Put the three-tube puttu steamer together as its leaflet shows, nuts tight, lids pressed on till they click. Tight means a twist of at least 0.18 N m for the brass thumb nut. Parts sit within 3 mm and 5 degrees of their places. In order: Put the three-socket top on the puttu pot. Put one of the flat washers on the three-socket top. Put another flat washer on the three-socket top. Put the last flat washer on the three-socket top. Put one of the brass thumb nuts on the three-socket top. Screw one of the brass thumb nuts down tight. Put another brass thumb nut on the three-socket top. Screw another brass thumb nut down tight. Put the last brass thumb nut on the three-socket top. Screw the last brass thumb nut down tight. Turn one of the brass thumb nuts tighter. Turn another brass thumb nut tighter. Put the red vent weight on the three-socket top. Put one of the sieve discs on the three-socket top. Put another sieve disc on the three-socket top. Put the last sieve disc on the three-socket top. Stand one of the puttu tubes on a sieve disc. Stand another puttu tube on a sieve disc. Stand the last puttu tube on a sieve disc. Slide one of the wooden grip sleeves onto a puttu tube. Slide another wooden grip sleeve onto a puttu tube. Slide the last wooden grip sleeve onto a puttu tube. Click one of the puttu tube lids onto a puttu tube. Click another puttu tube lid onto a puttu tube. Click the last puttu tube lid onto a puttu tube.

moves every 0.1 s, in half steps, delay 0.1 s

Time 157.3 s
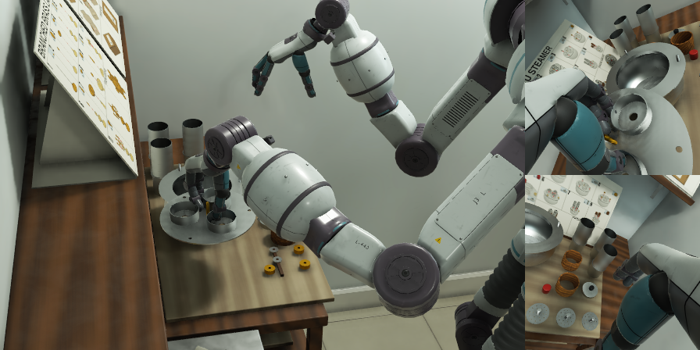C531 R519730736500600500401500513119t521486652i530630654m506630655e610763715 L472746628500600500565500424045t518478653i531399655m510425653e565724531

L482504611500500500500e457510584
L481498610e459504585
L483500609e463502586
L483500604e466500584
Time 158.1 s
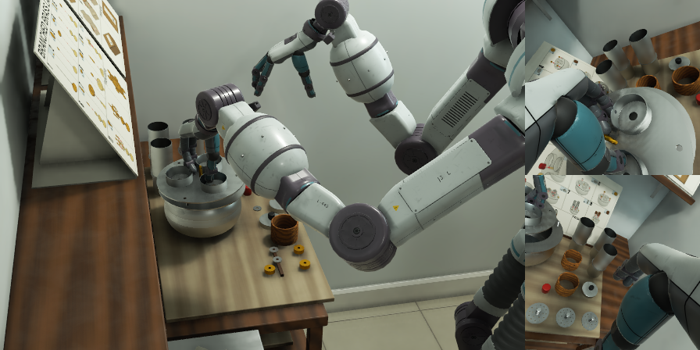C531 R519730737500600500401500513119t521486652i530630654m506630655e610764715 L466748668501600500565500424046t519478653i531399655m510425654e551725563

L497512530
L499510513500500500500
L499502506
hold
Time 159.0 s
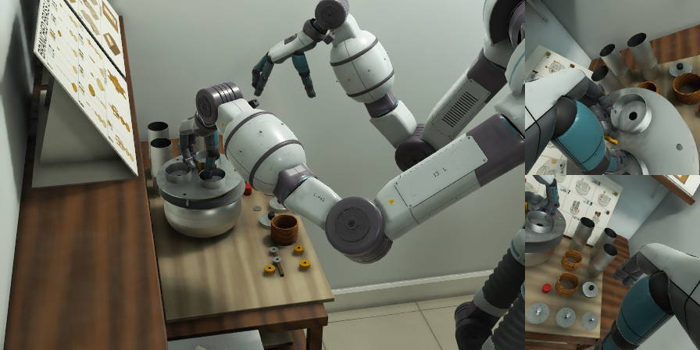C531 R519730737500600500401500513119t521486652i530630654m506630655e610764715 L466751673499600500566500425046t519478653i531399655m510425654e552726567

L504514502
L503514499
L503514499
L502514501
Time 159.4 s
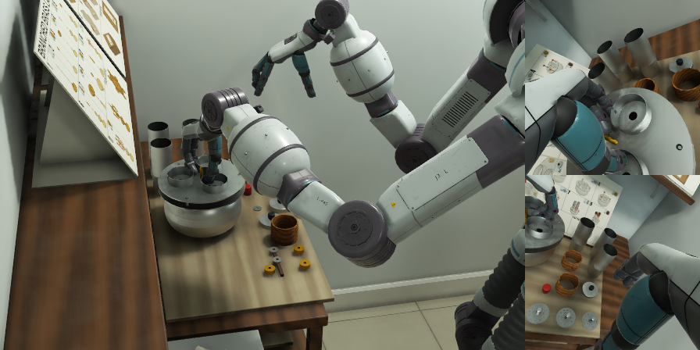C531 R519730737500600500401500513119t521486652i530630654m506630655e610764715 L466754673497600499566501425046t519478653i531399655m510425654e553728567

L502514501
L502514501
L500512500
hold
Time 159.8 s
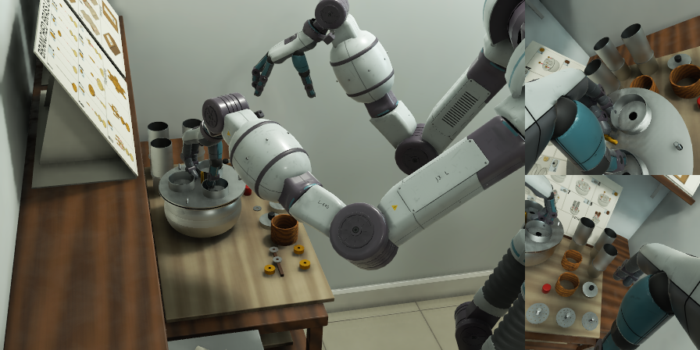C531 R519730737500600500401500513119t521486652i530630654m506630655e610764715 L467758673497600499566501425046t519478653i531399655m510425654e554729567

hold
Lt511472494i502519497
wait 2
L500504500t505486498i501510499m499504499
Lt499500500i500500501m500501500
Lt500501500i500499500m500499500
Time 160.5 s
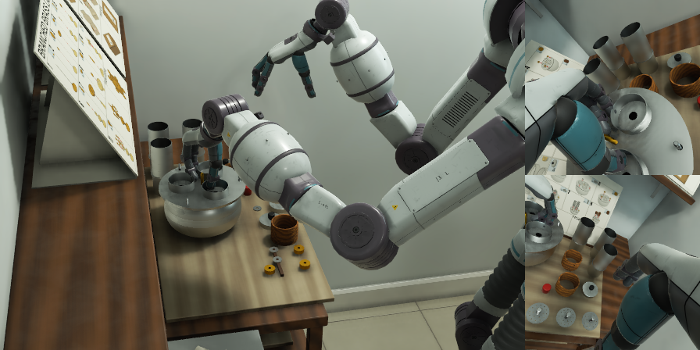C531 R519730737500600500401500513119t521486652i530630654m506630655e610764715 L466758673497600499566501425046t519479653i531399654m510425654e554729567

hold
Lt501500500i501500500m500498500
Lt501501500i500499500
Lt502505500i501496500m500493500
Lt503508500i502491500m500484501
Lt504511500i503487500m499477500
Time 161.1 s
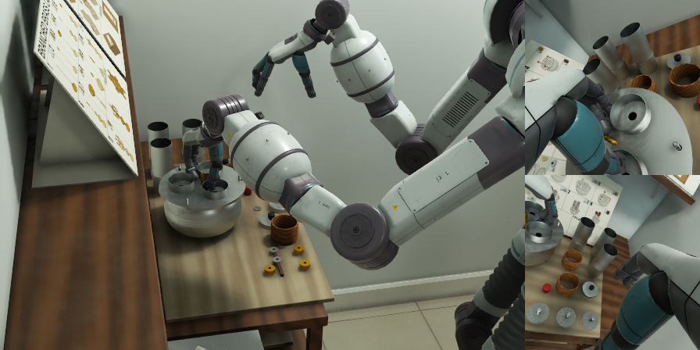C531 R519730737500600500401500513119t521486652i530630654m506630655e610764715 L467758673497600499566501425054t519482653i531394654m510421653e554729567

Lt503510500i503488499m498474499
Lt503508500i502496500m498480499
Li500503500m500494500
Lt501502500i499505500m501503501
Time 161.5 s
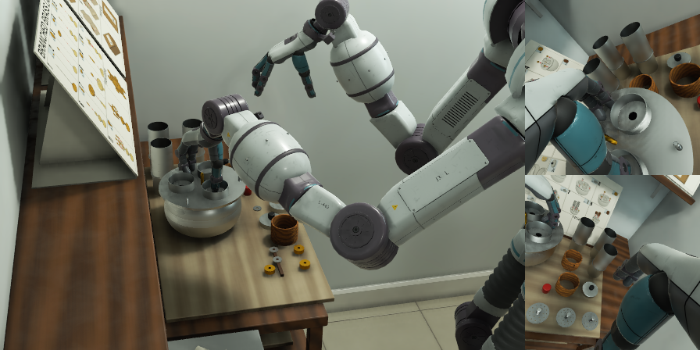C531 R519730737500600500401500513119t521486652i530630654m506630655e610764715 L466758673497600499566501425085t522492653i534382654m508391653e554729567

Li499505500
Lt500499501i500504500m500503501
Lt499495501i500504501
Lt499494500i500506500
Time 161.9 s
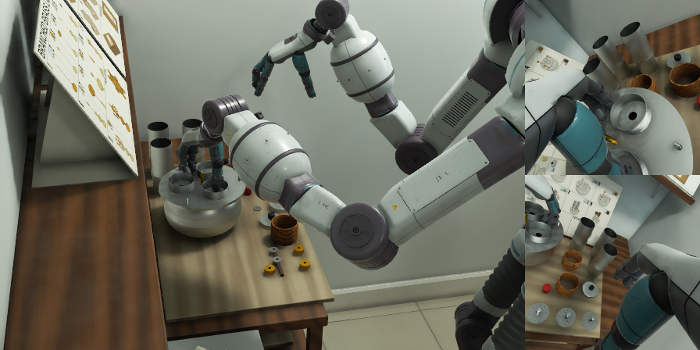C531 R519730737500600500401500513119t521486652i530630654m506630655e610764715 L467758673497600499566501425080t523493653i533389654m509396654e554729567

Lt499495500i500505500
Li500505500
Lt500495500i500503500m500503500
Lt500484499i500508500m500508499
Lt501474498i499512500m500512498
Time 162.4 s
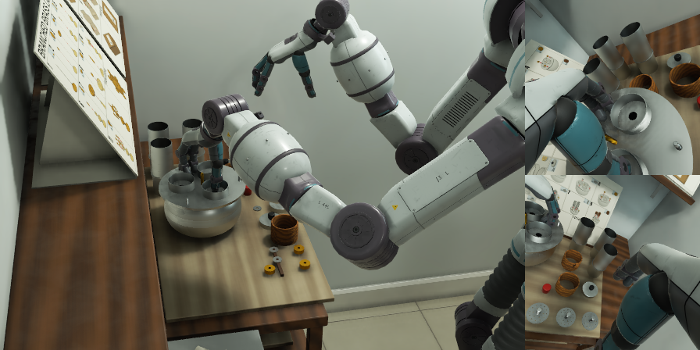C531 R519730737500600500401500513119t521486652i530630654m506630655e610764715 L466758673497600499566501425072t522488653i533393654m509398654e554729567

L500496500t501481498i500509500m500507498
L500482500i500510500m500506500
L499462502t500493499i501509499m499504500
L499440502t500497500i501507500m499502501
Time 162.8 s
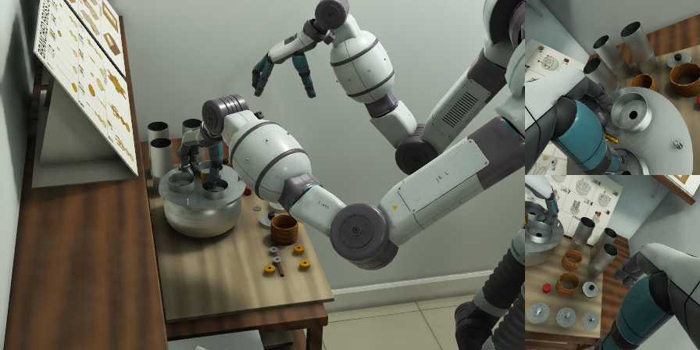C531 R519730737500600500401500513119t521486652i530630654m506630655e610764715 L466757673498600498566500425056t522478653i533397655m510406654e553728567

L502434501t500498500i501505500m499500500
L504440502t502498500i501503500m500499500
L502456501t502498500i501502500
L500480500t501505500i500498500m500492500
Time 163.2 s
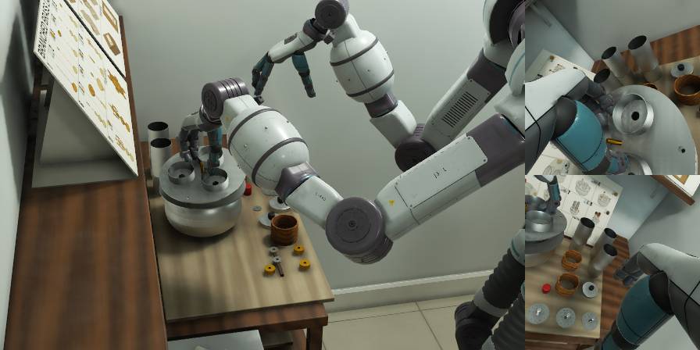C531 R519729737500600500401500513119t521486652i530630654m506630655e610763715 L467744673497600499566501425055t522479653i534401655m509406654e550724567

L498502499t500505500i500499500m500495500
L498504499t499507500i500497500m500493500
hold
hold
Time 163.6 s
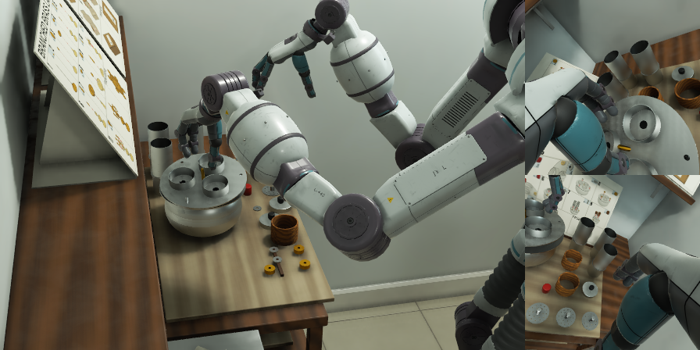C531 R519730737500600500401500513119t521486652i530630654m506630655e610764715 L466743673497600499566501425066t521485653i534398655m509399654e550724567

Lt500502500i500499500
Lt500504501i498495501m499505499
Lt500511501i495487501m498522488
Lt500518500i493481500m498544462
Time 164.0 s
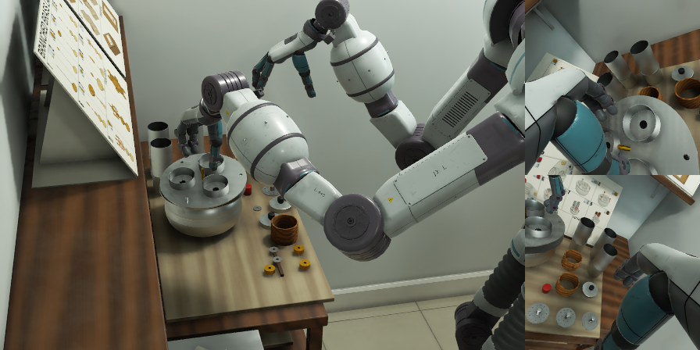C531 R519730737500600500401500513119t521486652i530630654m506630655e610764715 L467743673497600499566501425072t521489654i533394655m509401653e550724567

Lt501521498i492484499m500539452
Lt500516498i492487497m501521457
Li495494498
Li498497499m501501490
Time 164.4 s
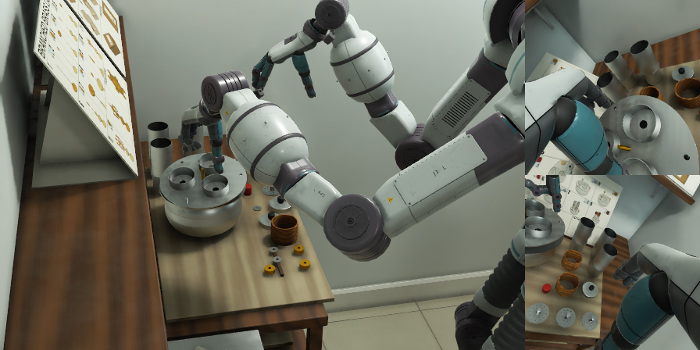C531 R519730737500600500401500513119t521486652i530630654m506630655e610764715 L467743673497600499566501425084t521513652i522372653m508445599e550724567

hold
L501500498t500498500i500501500
L507500494500498500500t500495501i500504501
L515502487500496500500t500492501i500507501
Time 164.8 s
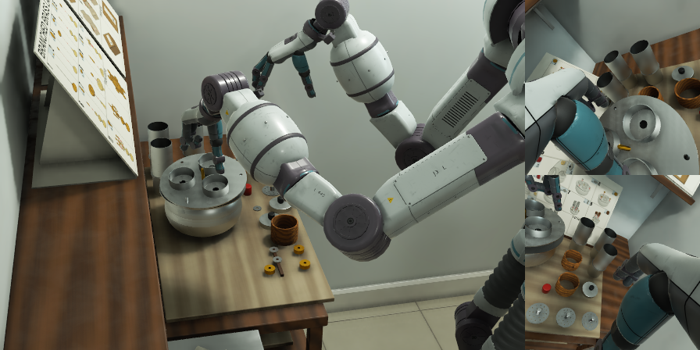C531 R519730737500600500401500513119t521486652i530630654m506630655e610764715 L467743673497600499566501425083t521512652i522372653m509446593e550724567

L523504484500496500500t500491501i500509501
L527504479500496500500t500490501i500510501
L529504476500494500500t500490500i500510500
L532504473500492500500t500489500i500510500
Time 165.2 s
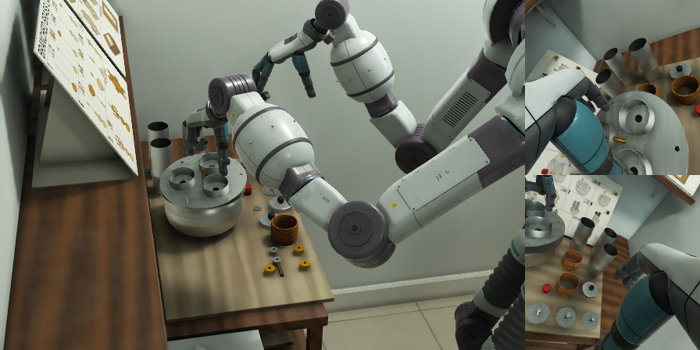C531 R519730737500600500401500513119t521486652i530630654m506630655e610764715 L471744669497600499568501427065t521501653i522384655m509446593e553727562

L537506473501492498500t500489500i500510500e519512463
L538506469501492498500t500491497i500510494
L543506465501492498500t501490490i501511488
L546508462499492497500t502490484i502509484
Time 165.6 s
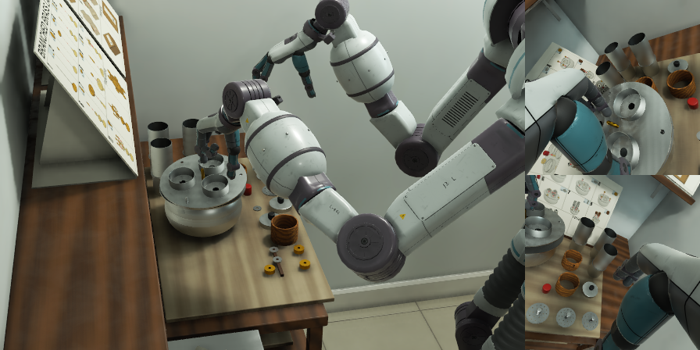C531 R519730737500600500401500513119t521486652i530630654m506630655e610764715 L478745663497600499573502431044t522487652i522399651m509446593e558730554

L546506462499492497500t502492484i502508487
L547506464501490498500t501493490i502508493
L547506464501490498500t501493495i501504497
L548508463498490499500t500496498i500503499
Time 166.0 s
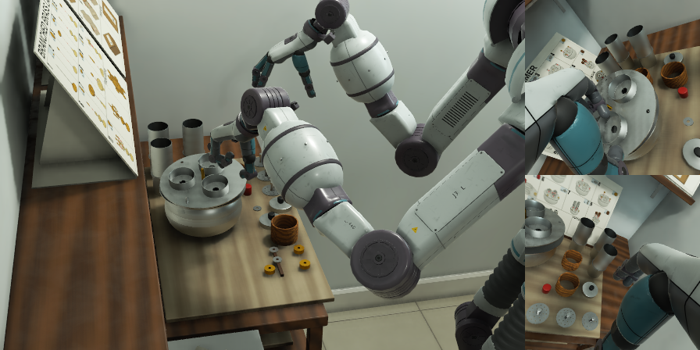C531 R519730737500600500401500513119t521486652i530630654m506630655e610764715 L488746656498600500577501436026t524475634i525411635m509446593e564733545

L546508462498490499500t500499499i501504500
L545512464501490498500
L544516465501492498500t500497500
L544522465499492497500t500498500m500500499
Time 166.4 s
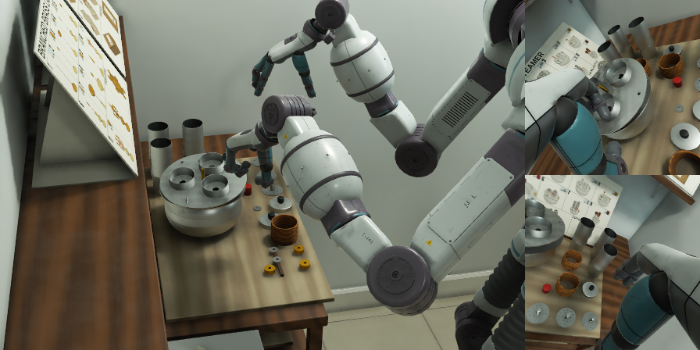C531 R519730737500600500401500513119t521486652i530630654m506630655e610764715 L497748648498600500581502442022t524473633i526415635m509446593e572736537

L542530466499490497500t501493499i501506498m500500497
L536536468501490498500t500499500i499500500m499500500
L531544475501490498500t500498500i500502500
L527548479500492500500t499501501i499497501m500500501
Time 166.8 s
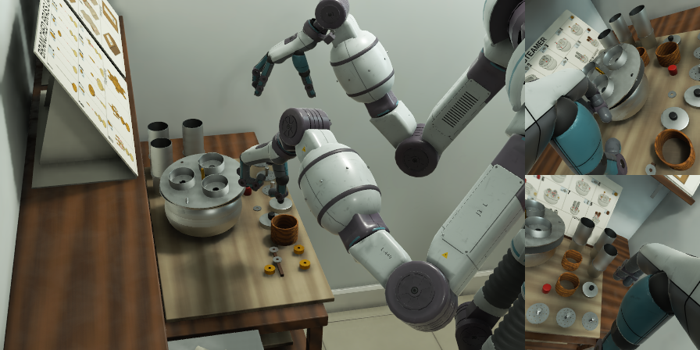C531 R519730737500600500401500513119t521486652i530630654m506630655e610764715 L505755641499600500585501447016t524468633i526417634m508446592e580740531

L522554486500492500500
L517556488498494499500e532514484
L510558492e526510487
L505554494500498500500
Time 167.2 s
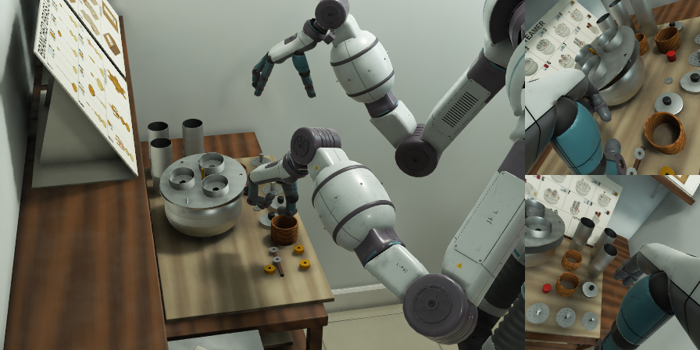C531 R519730737500600500401500513119t521486652i530630654m506630655e610764715 L510765638500600500587500451017t524468633i525416635m508446593e587743528

L503550497
L503548499
L500542500
L500538500
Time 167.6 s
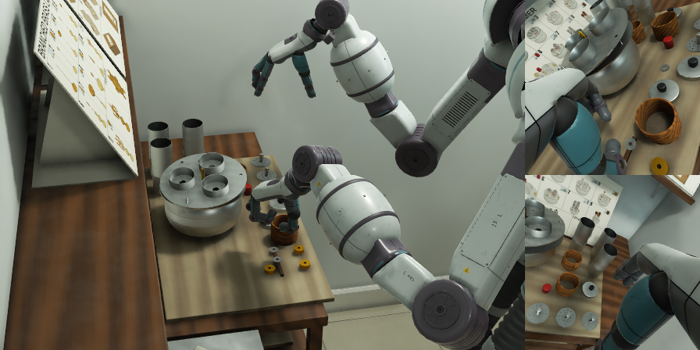C531 R519730737500600500401500513119t521486652i530630654m506630655e610764715 L510775638500600500588500452017t524469633i525415635m509446593e591745527

L500532500
L500528500
L500522500
L500520500
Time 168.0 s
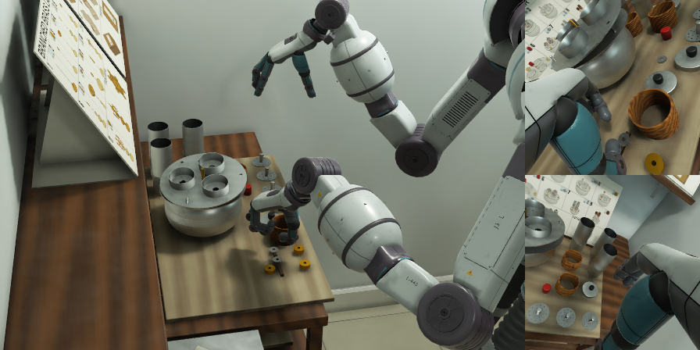C531 R519730737500600500401500513119t521486652i530630654m506630655e610764715 L510782638500600500588500452017t524469633i525415635m509446593e593747528

L500514500
L500510500
hold
L500502500
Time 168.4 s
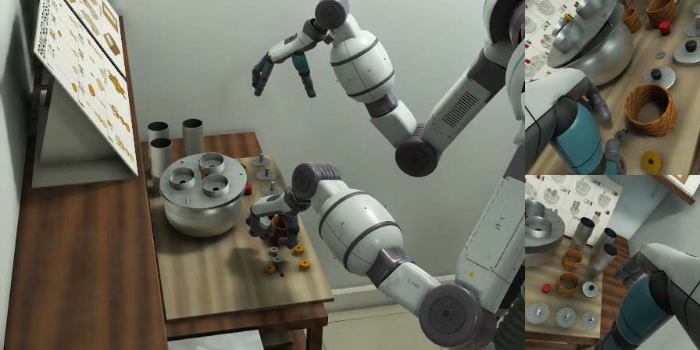C531 R519730737500600500401500513119t521486652i530630654m506630655e610764715 L510784638500600500588500452017t524469633i525415635m509446593e593747528

hold
hold
L500512500
L500524500
L500532500
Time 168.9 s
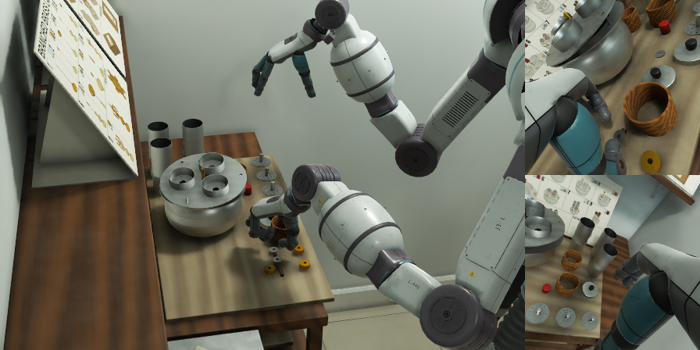C531 R519730737500600500401500513119t521486652i530630654m506630655e610764715 L510787638500600500588500452017t524469633i525415635m509446593e594748528

L500524500
L500516500
hold
hold
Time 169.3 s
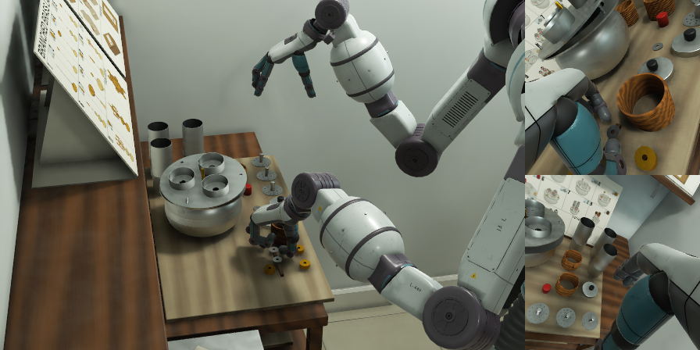C531 R519730737500600500401500513119t521486652i530630654m506630655e610764715 L510790638500600500588500452017t524469633i525415635m509446593e595749528

L500500500501502498500
hold
L500500500500500500500
Lt500496500i500503500
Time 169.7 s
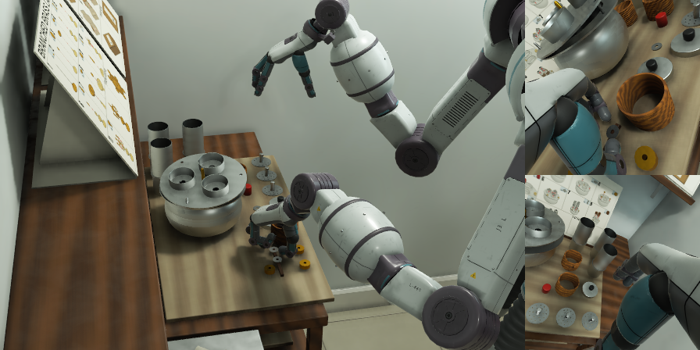C531 R519730737500600500401500513119t521486652i530630654m506630655e610764715 L510790638500600500587500451017t524469633i525415635m509446593e595749528

Lt501495500i501505500
hold
Li500505500
Lt500499500i500505500
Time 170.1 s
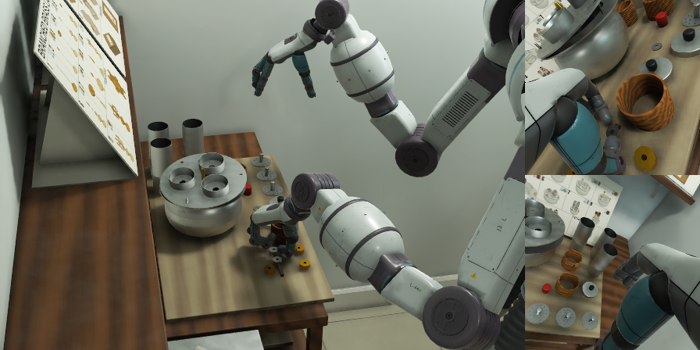C531 R519730737500600500401500513119t521486652i530630654m506630655e610764715 L510790638500600500588500452010t525464633i526421635m509446593e595749528

Lt500499500i501505500
Lt500498500i501505500
Lt500497500i501505500
Lt499496500i500505500
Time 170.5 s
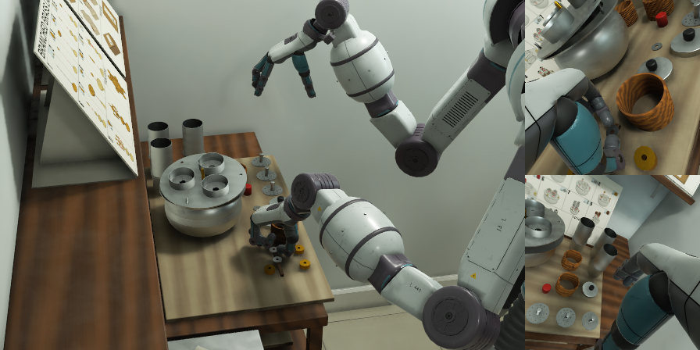C531 R519730737500600500401500513119t521486652i530630654m506630655e610764715 L510790638500600500588500452005t524462634i527427636m509446593e595749528

Lt500500499i500501499
Lt500497498i500502498m500500498
Lt500498498m500501496
L500490500
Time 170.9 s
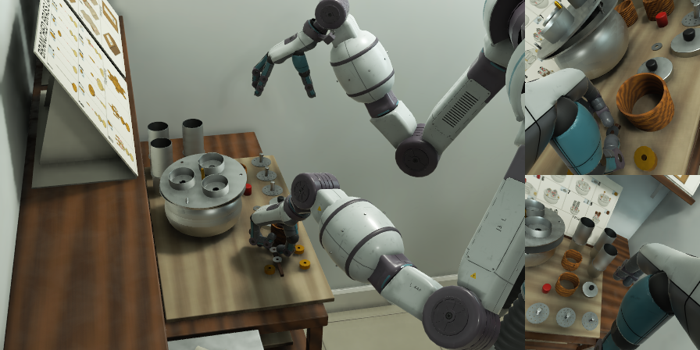C531 R519730737500600500401500513119t521486652i530630654m506630655e610764715 L510790638500600500588500452005t524462633i527427635m509446591e595749528

L500474500m500500496
L498452499
L498436499m500499497e474480495
L493416501
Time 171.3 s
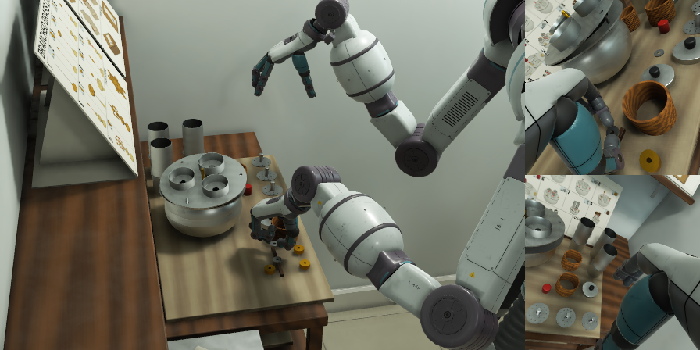C531 R519730737500600500401500513119t521486652i530630654m506630655e610764715 L510782638500600500588501452005t524462633i527427635m509446586e593747528

L486402502
L466398507
L442408511t500497499i500503499
L418428515m500500499
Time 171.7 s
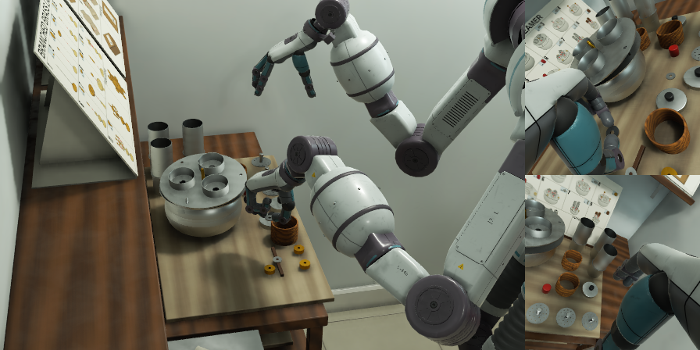C531 R519730737500600500401500513119t521486652i530630654m506630655e610764715 L504763639499600500588501452006t524462633i527427635m509445585e583741530

L401452519
L391474523
L384488522
L387496521m500500501e441472552
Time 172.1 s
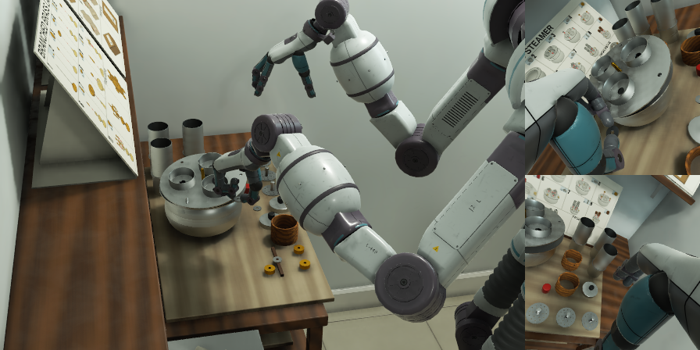C531 R519730737500600500401500513119t521486652i530630654m506630655e610764715 L483756643501600500587499451005t524462633i527427635m509445584e569736541

L392500519t501497499m500500501
L407502517t501496499m500500499
L421502514i501504499m500500498
L442506511m500500497
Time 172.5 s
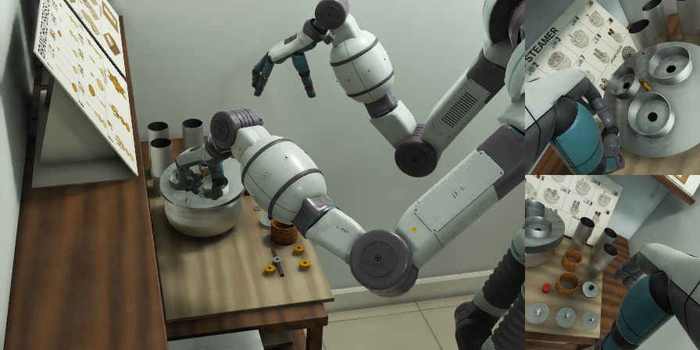C531 R519730737500600500401500513119t521486652i530630654m506630655e610764715 L463756647501600500587499452005t524462633i527427636m509445584e560731551

L462510507i501505498
L479510502m500500498
Li500504498
Lt500497499i500503499m500500501
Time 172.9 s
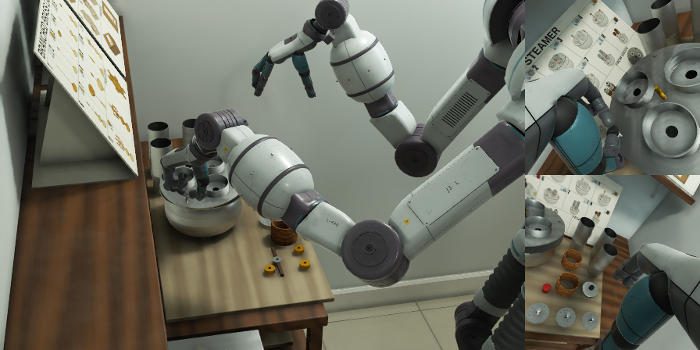C531 R519730737500600500401500513119t521486652i530630654m506630655e610764715 L458757648500600500588500452005t525462634i527427636m509445581e558730554

Lm500500502
Lm500500503
Li501503498
hold
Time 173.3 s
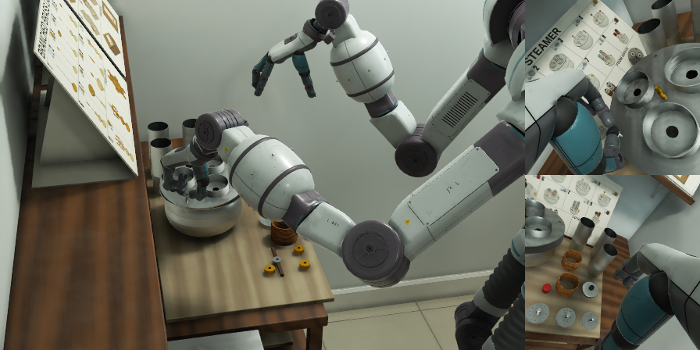C531 R519730737500600500401500513119t521486652i530630654m506630655e610764715 L458757648500600500588500452005t524462634i527427636m509445584e558730554

Ri502500500m501500500
Ri503500500m502500500
Ri503500500m503500500
hold
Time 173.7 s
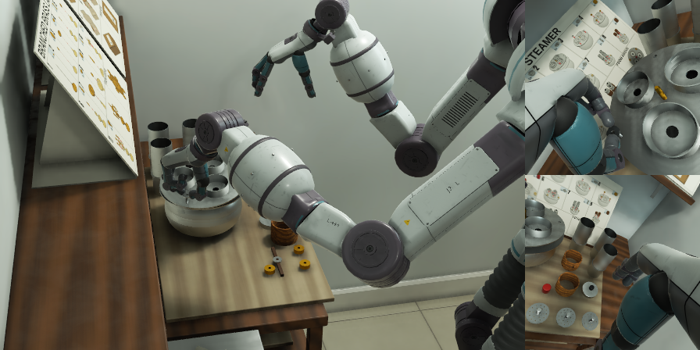C531 R519730737500600500401500513119t521486652i533629654m508630655e610764715 L458757648500600500588500452005t524462634i527427636m509445584e558730554

hold
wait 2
R487504485500502500500t500501500i500496501m500498500e505498513 L501486498
R473508468503504499500t500505501i500492501m500495500e507496527 L502472490
R459510450504506500500t500508501i500490500m500492500e507490543 L507466470
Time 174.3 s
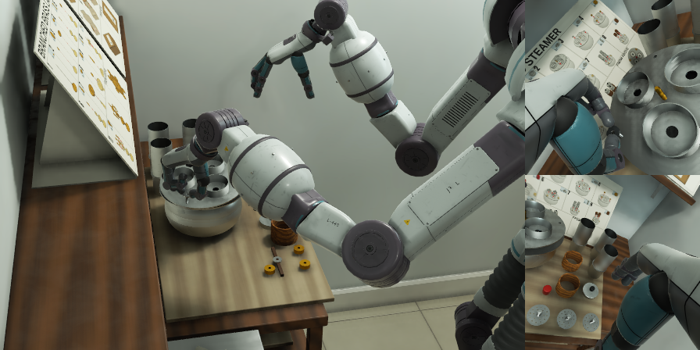C531 R517730734500600501401500514117t521488652i533624655m509628654e611763717 L458754647500600500588501452005t524462634i527427636m509445584e557729554

R450514440504508500500t500510501i500490500m500490500e502486549 L513478447
R442516430504508500500t500510500i500491500m500489500e487484534 L517488433
R435518420504510500500t500510500i500490500m500489500e471486502 L518494436
R430518413504510500500t500510500i500495500m500490500e461480498 L514498449
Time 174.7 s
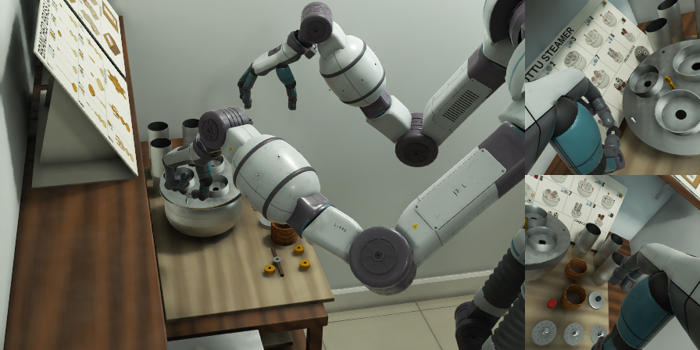C531 R505733721501600505402500520091t522502653i533611655m509614654e608760723 L461751636499600500588501452005t524462634i527427636m509445584e561729544

R428520412504510500500t500506500i501496500m500495500e456478495 L508498464
R428518417504510500500t500505500i501497500m500495500e452470504 L504498482
R428522417504510500500t500508500i500495500m500496500e449472492 L502502495499500497500
R430516417506510501500t500501500i500499500m500499500e444464497
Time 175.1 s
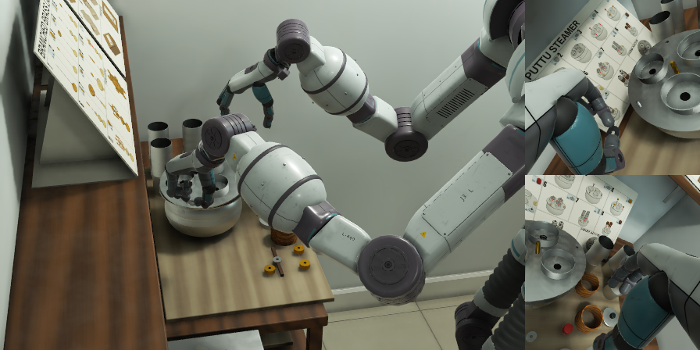C531 R491737704503600508404501528076t522510653i534606655m509607654e598754723 L463751631500600500588500452005t524462634i527427636m509445584e563728540

R430518417504510502500t500499500m500499500e444464483
R436516424504510502500t500498500e445462490
R444514430504508502500e446458497
R454510446504506502500e453458507
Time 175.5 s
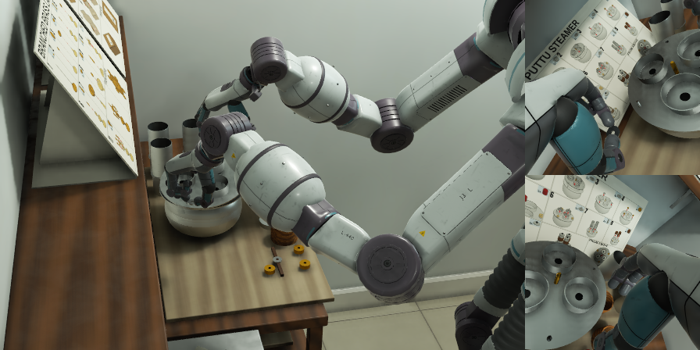C531 R478741688504599512406500534076t522510653i534606655m509606655e586746721 L462751631500600500588500452005t524462634i527427636m509445584e563728540

R465508457502504501500e464468497
R474506470500504500500e475478493
R481504478e482484496
R492502490
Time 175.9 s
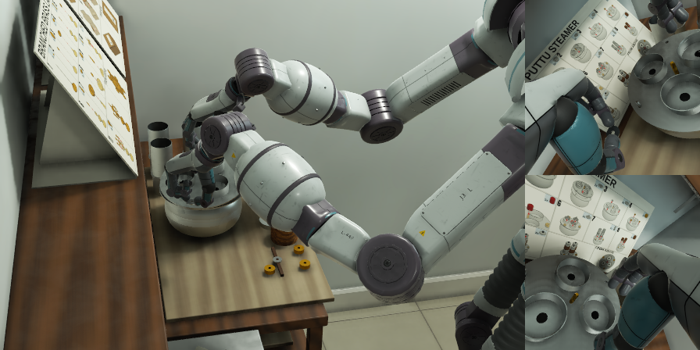C531 R472742681505599513407500537076t522510653i534606655m509606655e580741720 L462751631500600500588500452005t524462634i527427636m509445584e563728540

R497500497
hold
hold
R501512503
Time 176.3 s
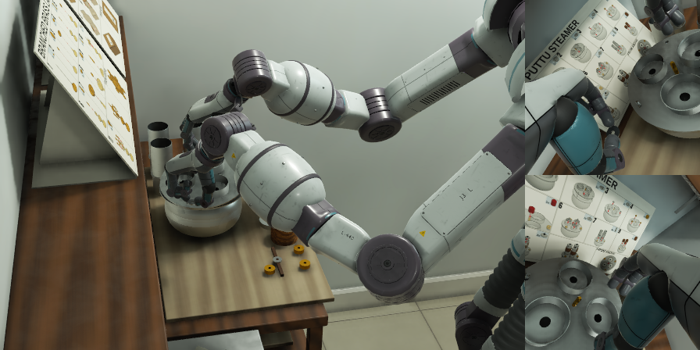C531 R472742681505599513407499537076t522510653i534606655m509606655e580740720 L462751631500600500588500452005t524462634i527427636m509445584e563728540

R500526504
R501538507
R501538507
R502534505
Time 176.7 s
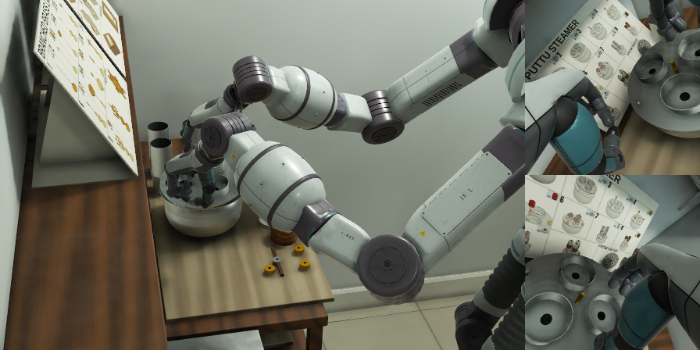C531 R472749682505599513407500537076t522510653i534606655m509606655e582743721 L462751631500600500588500452005t524462634i527427636m509445584e563728540

R501528503
R500516500
hold
R500500500
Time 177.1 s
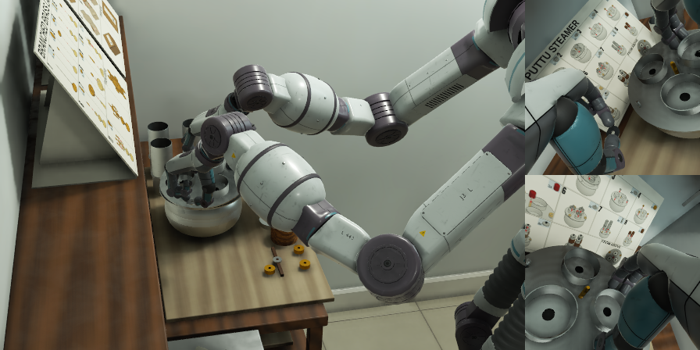C531 R472752683504599513407499537076t522510653i534606655m509606655e584744721 L462751631500600500588500452005t524462634i527427636m509445584e563728540

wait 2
Rt500504500i500497500m500497500
Rt500507500i500493500m500493500
Rt500510500i500490500m500490500
Rt500511500i500489500m500490500
Rt500503500i500499500m500499500
